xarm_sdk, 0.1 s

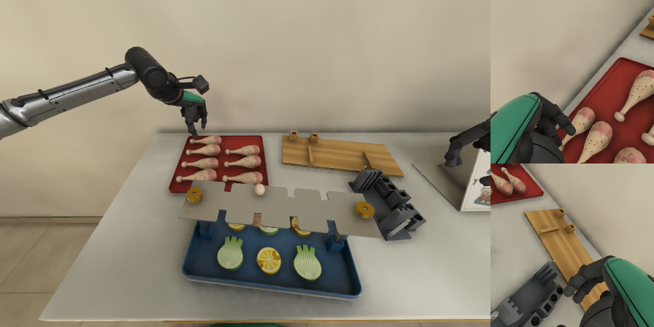R 386 -416 210, -1 0 -100, 94 33 -1, 35, tips 15 22 124, 23 72 125, 6 71 125, -10 40 66, -21 39 60. L 620 142 144, -1 -1 -100, -96 29 1, 23, tips 15 -20 124, 15 -73 125, 6 -44 74, -10 -40 66, -21 -39 60. Base. Head 0 34. Camera 160 0 442, 72 0 -69, 0 -100 0
right.set_servo_cartesian([386.0, -416.0, 210.5, -179.7, -0.2, 109.3])
right.set_gripper_position(306)
right.move_thumb(14.9, 21.9, 124.1)
right.move_index(23.5, 71.6, 125.3)
right.move_middle(6.1, 71.4, 125.2)
right.move_ring(-9.8, 40.3, 66.1)
right.move_little(-21.1, 39.0, 59.7)
left.set_servo_cartesian([620.2, 142.0, 144.4, 179.7, -0.6, -107.1])
left.set_gripper_position(204)
left.move_thumb(14.9, -20.5, 124.4)
left.move_index(14.8, -73.1, 125.4)
left.move_middle(6.5, -43.8, 74.0)
left.move_ring(-9.8, -40.3, 66.2)
left.move_little(-21.4, -38.9, 59.7)
base.move(0.0, 0.0, 0.0)
head.move(0.1, 34.5)

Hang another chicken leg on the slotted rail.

right.set_servo_cartesian([386.0, -416.2, 210.4, -179.7, -0.2, 109.3])
right.set_gripper_position(307)
right.move_thumb(14.9, 21.1, 124.2)
right.move_middle(6.2, 71.8, 125.2)
right.move_ring(-9.9, 40.0, 65.6)
right.move_little(-20.9, 38.9, 59.7)
left.set_servo_cartesian([665.0, 170.3, 122.2, 180.2, -0.5, -102.6])
left.set_gripper_position(203)
left.move_thumb(15.0, -20.3, 124.4)
left.move_index(14.6, -73.3, 125.4)
left.move_middle(6.5, -43.9, 74.1)
left.move_ring(-9.9, -40.4, 65.4)
left.move_little(-20.7, -39.0, 59.0)
base.move(0.2, 0.0, 0.0)
head.move(0.0, 34.4)
